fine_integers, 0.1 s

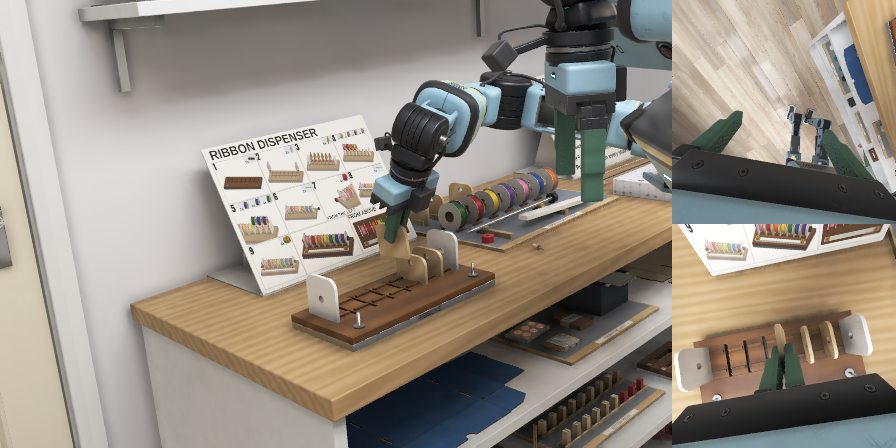R 597 -190 123, 26 -34 -90, -70 -71 7, 5. L 393 284 319, 0 0 -100, 0 -100 0, 110. Base. Camera 581 1113 523, 8 -96 -28, -99 -6 -8
59680,-19007,12318,26590,-10549,5466,544,39301,28373,31944,-31407,-3,-10,11000,0,0,0

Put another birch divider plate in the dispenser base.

59583,-19042,9420,26588,-10537,5499,44,39307,28400,31934,-31414,-4,-5,11000,5,10,0
